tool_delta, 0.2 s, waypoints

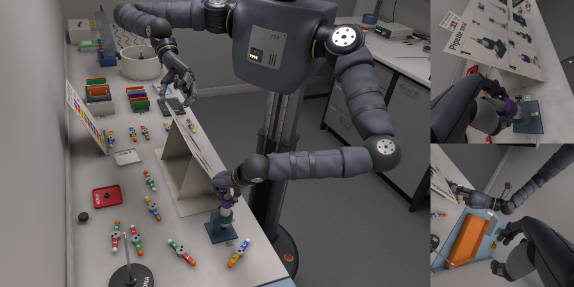R -91 455 844, -24 58 -78, 97 20 -15, 37, tips 15 20 124, 24 72 126, 6 73 125, -10 40 66, -22 39 60. L 79 753 784, 0 100 0, 68 -1 -73, 28, tips 15 -25 124, 25 -68 126, 5 -68 125, -10 -43 56, -22 -42 51. Base. Camera 902, 3 57 82, 100 -6 0

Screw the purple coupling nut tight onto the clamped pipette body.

R500500501500500500501t500500500i500500500m500500500r500500501l501499499 L500499500500500554485t504468488i497518494m500515494r500499500l500500500 B501500500
